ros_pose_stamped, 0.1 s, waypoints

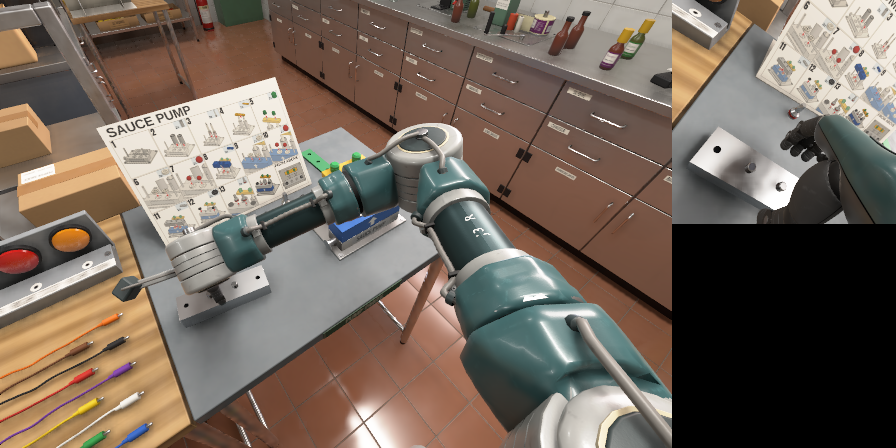R 507 62 936, -1 1 -100, 100 5 -1, 70, tips 15 5 124, 21 89 125, 4 90 125, -12 90 121, -28 92 108. Base. Head -23 49. Camera 126 -33 1467, 61 -26 -75, -39 -92 0
pose: {position: {x: 0.5066, y: 0.0624, z: 0.9361}, orientation: {x: -0.688, y: -0.726, z: -0.001, w: 0.010}}
gripper: {position: 0.0700}
thumb: {thumb_x: 0.0151, thumb_y: 0.0047, thumb_z: 0.1242}
index: {index_x: 0.0208, index_y: 0.0895, index_z: 0.1255}
middle: {middle_x: 0.0039, middle_y: 0.0899, middle_z: 0.1254}
ring: {ring_x: -0.0124, ring_y: 0.0901, ring_z: 0.1213}
little: {little_x: -0.0279, little_y: 0.0921, little_z: 0.1082}
base: {forward: 0.0000, left: 0.0000, turn_left: 0.000}
head: {pan: -0.401, tilt: 0.850}

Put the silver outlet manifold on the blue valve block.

pose: {position: {x: 0.5113, y: 0.0616, z: 0.9263}, orientation: {x: -0.692, y: -0.722, z: -0.003, w: 0.008}}
gripper: {position: 0.0702}
thumb: {thumb_x: 0.0150, thumb_y: 0.0050, thumb_z: 0.1243}
index: {index_x: 0.0207, index_y: 0.0884, index_z: 0.1255}
middle: {middle_x: 0.0038, middle_y: 0.0897, middle_z: 0.1253}
ring: {ring_x: -0.0124, ring_y: 0.0890, ring_z: 0.1213}
little: {little_x: -0.0278, little_y: 0.0921, little_z: 0.1083}
base: {forward: 0.0003, left: 0.0001, turn_left: 0.000}
head: {pan: -0.405, tilt: 0.832}
